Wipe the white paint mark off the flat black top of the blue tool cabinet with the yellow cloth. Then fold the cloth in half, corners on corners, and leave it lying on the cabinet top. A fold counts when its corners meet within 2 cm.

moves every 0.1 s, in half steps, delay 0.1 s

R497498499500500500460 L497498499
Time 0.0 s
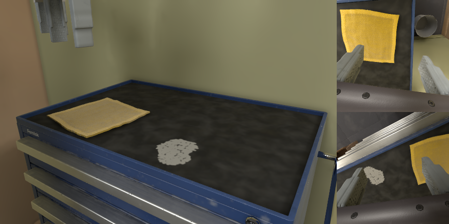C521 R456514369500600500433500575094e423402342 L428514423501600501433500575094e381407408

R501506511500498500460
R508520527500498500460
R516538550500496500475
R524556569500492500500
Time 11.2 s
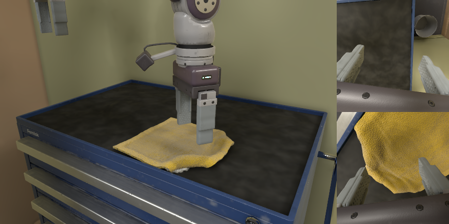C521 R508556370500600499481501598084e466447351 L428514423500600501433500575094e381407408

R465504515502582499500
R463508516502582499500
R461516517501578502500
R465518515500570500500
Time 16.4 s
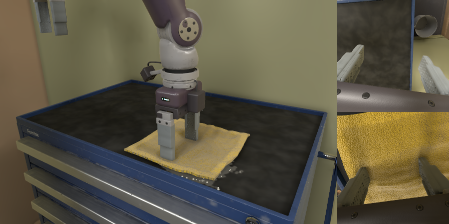C521 R501567372501600500554500584084e465453354 L428514423500600501433500575094e381407408

R493506545
R523506576
R541506589
R531506583
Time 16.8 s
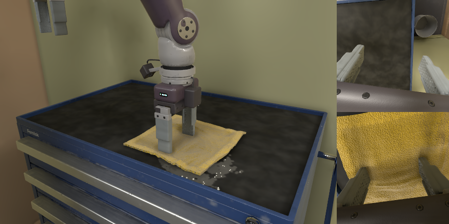C521 R505567385500600499555501584084e464459361 L428514423501600501433500575094e381407408

R508506561
R477504521
R452504483
R435504444
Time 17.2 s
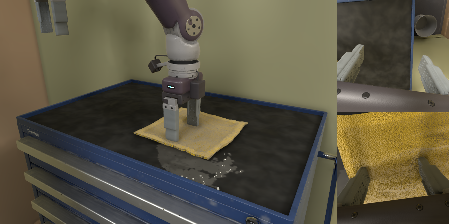C521 R503567391500600500554500584084e463459364 L428514424500600500433500575094e381407408

R429504423501500502500
R432504432
R437506459
R443506499
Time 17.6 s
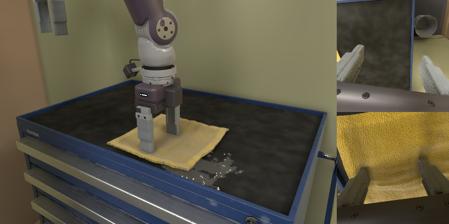C521 R492567380500600501554499584084e461451360 L428514423500600500433500575094e381407408

R445506532
R444504548
R444504551
R444506551
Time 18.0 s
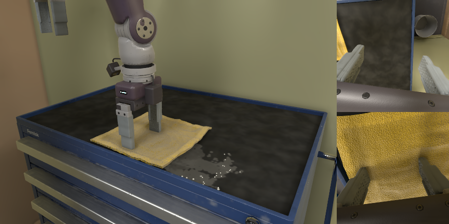C521 R480567387500600500555500584084e455448366 L428514423500600501433500575094e381407408

R445504550
R445504550
R449504548
R456504540
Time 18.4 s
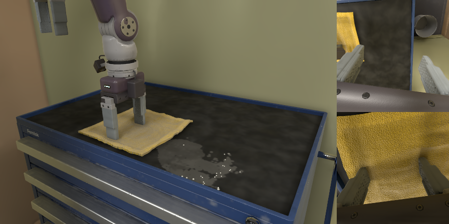C521 R470567397500600500555500584084e448448374 L428514423500600501433500575094e381407408

R468506529
R481506515
hold
hold
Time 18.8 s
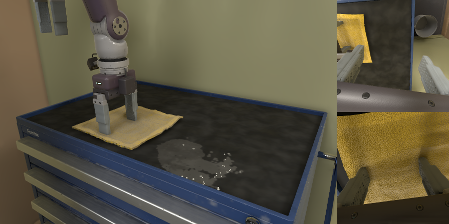C521 R467567401500600500555500584084e446448376 L428514423500600501433500575094e381407408

R497496499500500500500
R497488499
R497484495
R501484477501500502500
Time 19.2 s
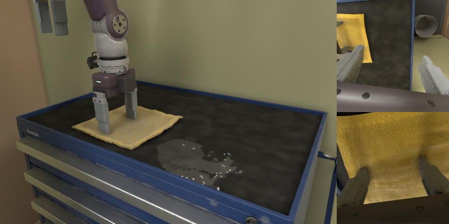C521 R467565401500600500555500584084e445446376 L428514424500600500433500575094e381407408

R506492460
R507506467
R503516480
R501514493
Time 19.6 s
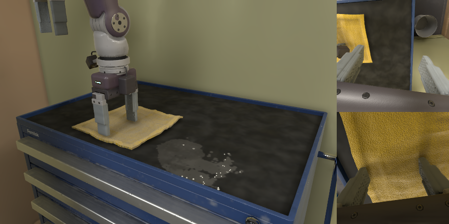C521 R468565395499600500555500584084e447445373 L428514423501600501433500575094e381407408

hold
hold
R497500499
R501500497
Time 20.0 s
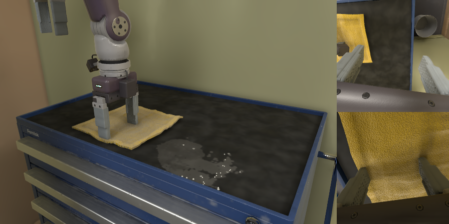C521 R468567395499600500555500584084e448447373 L428514423500600500433500575094e381407408

R521502480499500498500
R542504459
R554504444
R559504436
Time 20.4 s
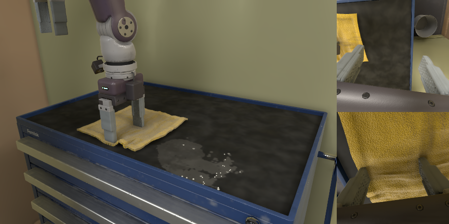C521 R475567388500600500555500584084e452447368 L428514424501600500433500575094e381407408

R560504434499500498500
R560504434
R561506435
R560506438
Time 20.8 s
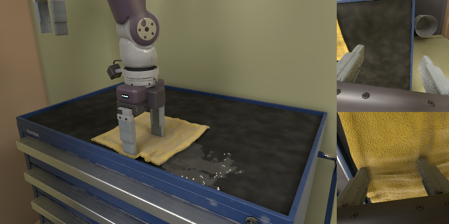C521 R488567375500600500554500584084e460448358 L428514423501600500433500575094e381407408

R561504444
R559504450
R558506452
R557506453
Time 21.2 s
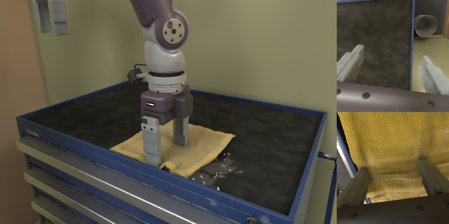C521 R500567365500600500555500584084e466451350 L428514423501600500433500575094e381407408

R558506455
R558506455
R559506454
R559506454
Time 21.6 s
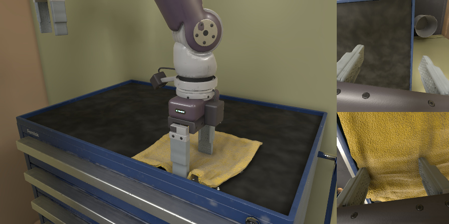C521 R513567357500600500554500584084e470456343 L428514424501600500433500575094e381407408

R556506456
R551506463
R545506487
R542506511
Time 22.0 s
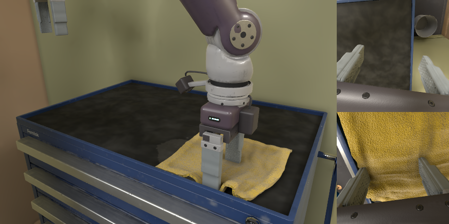C521 R524567351500600500555500584084e474463339 L428514423501600500433500575094e381407408

R543506538
R540506553
R534506559497500495500
R524506557495500491500
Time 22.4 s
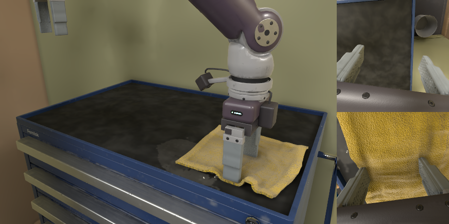C521 R532567360501600499555500584084e475474344 L428514423500600501433500575094e381407408

R508506548495500491500
R490506537
R473508513502500504500
R460508485507500508500
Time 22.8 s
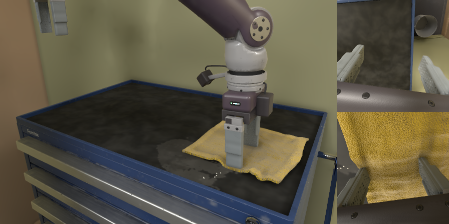C521 R533567367504600498555500584084e473475348 L428514423500600501433500575094e381407408

R454508461505500509500
R451508447
R452508444
R454506448
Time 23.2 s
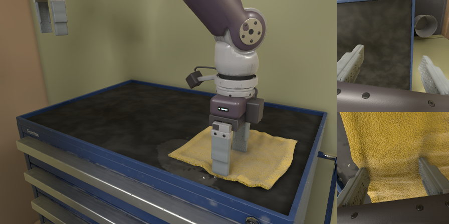C521 R526567360501600500555499584084e473467345 L428514423500600500433500575094e381407408

R457508462
R461508478
R475508504
R492508527
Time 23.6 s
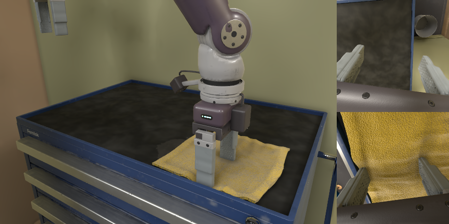C521 R519567353501600500555499584084e472459341 L428514423500600501433500575094e381407408

R511506546
R530506559
R541508562
R540506560
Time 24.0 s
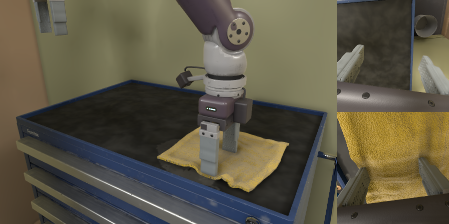C521 R524567364500600500555500584084e473467347 L428514423501600501433500575094e381407408

R528506555
R511506546501500497500
R484508520
R459508491
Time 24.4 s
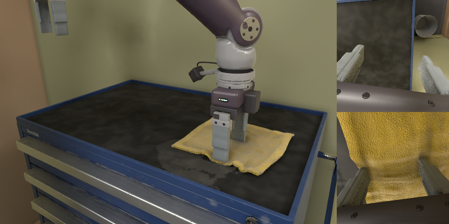C521 R528567373501600500555500584084e472474350 L428514423500600501433500575094e381407408

R443506463501500502500
R440506444
R444506439
R449506444
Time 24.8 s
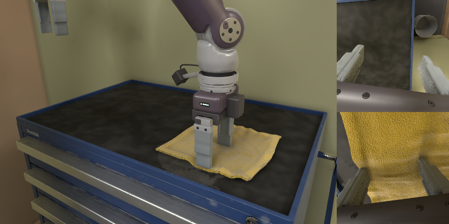C521 R518567364501600500555499584084e471460347 L428514423500600500433500575094e381407408

R451508460
R451508481
R445506507
R438508529
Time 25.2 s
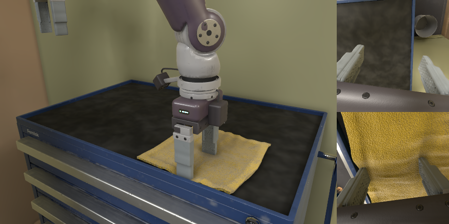C521 R509567359501600500555499584084e468454346 L428514423500600501433500575094e381407408

R433508541
R427508546
R427506551
R430506556
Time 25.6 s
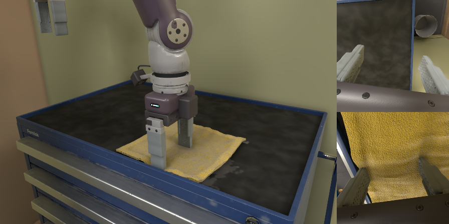C521 R496567368501600499555500584084e463450353 L428514423500600501433500575094e381407408

R432508560
R431506562
R431506562
R431506562
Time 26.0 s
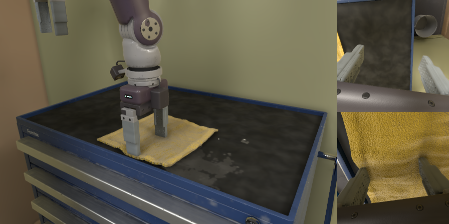C521 R485567379501600499555500584084e458448360 L428514423500600501433500575094e381407408

R430506560501498502500
R432506560
R443506549
R454506536
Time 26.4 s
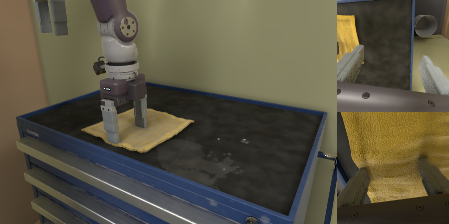C521 R471567393501600499554500584084e449447371 L428514423500600501433500575094e381407408

R470506521
hold
hold
hold
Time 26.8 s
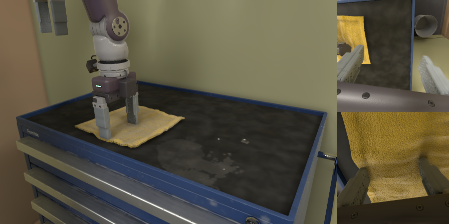C521 R468567395501600499554500584084e447447373 L428514423500600501433500575094e381407408

R496486502501500502492
R496474509501494502500
R494462531502474499492
R493458549500452500500
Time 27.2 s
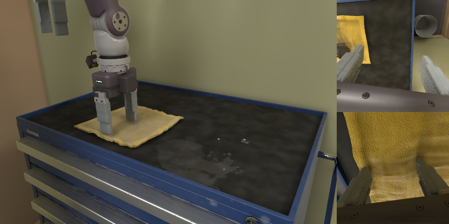C521 R468562398500600500548500588068e445444373 L428514423500600500433500575094e381407408

R492462561500434500492
R491476567500422500500
R492488570500418500492
R493494572500418500500
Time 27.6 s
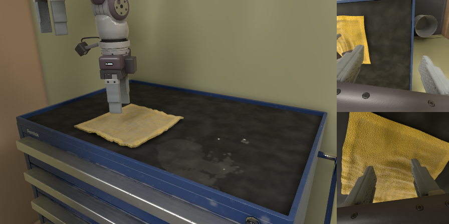C521 R467557410500600500504500600052e442443377 L428514423500600501433500575094e381407408

R494498574501418502492
R493502575501418502500
R492506570502420499492
R492506566502426499500
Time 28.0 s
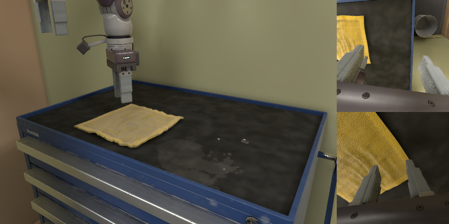C521 R466557427500600500441500581036e439451385 L428514424500600501433500575094e381407408

R495506550502444499494
R498504533502464499500
R499502514502482499500
hold
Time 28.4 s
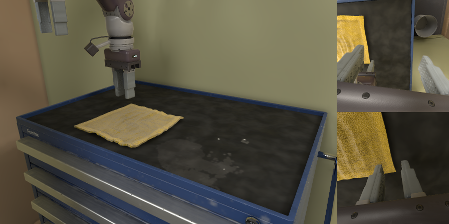C521 R465559435500600500420500560030e438457389 L428514424501600500433500575094e381407408

hold
hold
hold
hold
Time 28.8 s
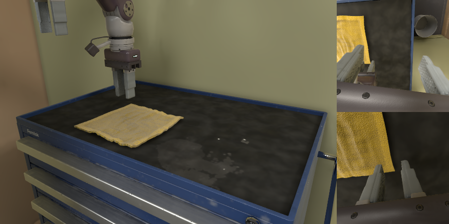C521 R465559435500600501420499560030e438457388 L428514423500600500433500575094e381407408

R499500498
hold
R498498496
hold
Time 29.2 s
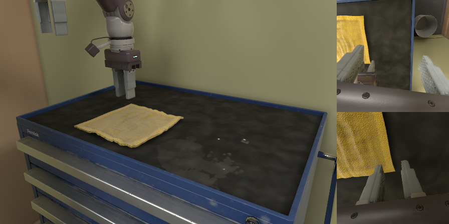C521 R465559435500600501420499560030e438457388 L428514424500600500433500575094e381407408

hold
R499502498
R500512496
R501524493498500501500
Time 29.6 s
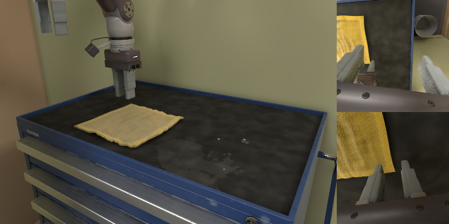C521 R465559435500600501420499560030e438457388 L428514423500600500433500575094e381407408

R501530490
R501532490
R501524493
R498518496
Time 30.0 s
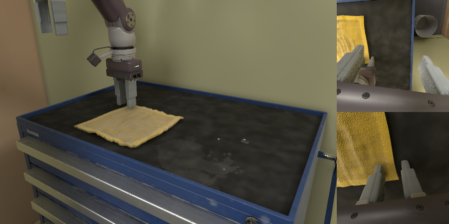C521 R466566433499600500420499560030e440463389 L428514424500600500433500575094e381407408

R499510498
hold
hold
hold
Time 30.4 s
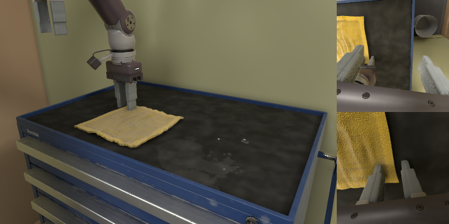C521 R466567434500600500420500560030e440464389 L428514423501600501433500575094e381407408

R498508496500500500492
R498506496
R496504497501500502492
hold
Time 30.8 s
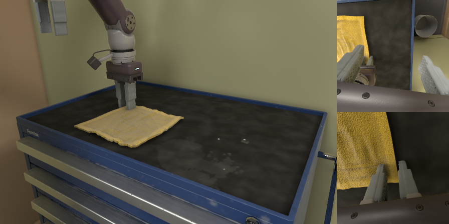C521 R466567434500600500420500560015e439464389 L428514423500600500433500575094e381407408

R496504497501500502494
hold
R496504497498500501497
hold
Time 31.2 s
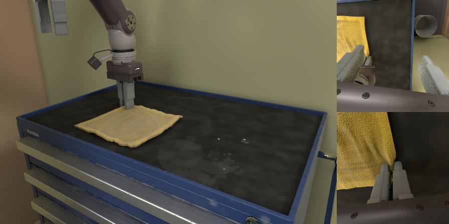C521 R466567434500600500420500560005e440464389 L428514423501600500433500575094e381407408

R496504497500500500497
hold
hold
hold
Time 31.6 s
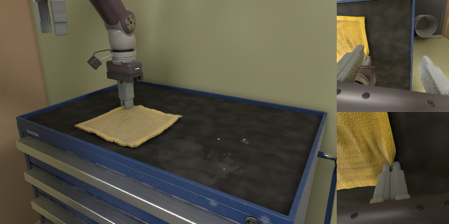C521 R466567434500600500420500560004e440464389 L428514423500600500433500575094e381407408

hold
hold
hold
hold
